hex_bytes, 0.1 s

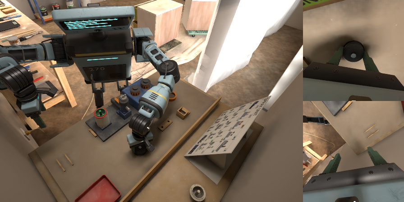R -427 601 439, 0 100 -1, 38 0 -92, 83. L -19 802 409, 0 100 -1, -93 0 -38, 59. Base. Camera 835, 4 74 67, 100 -5 0

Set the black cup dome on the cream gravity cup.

8008008008008008003E27DA8257808008008007A4800800800
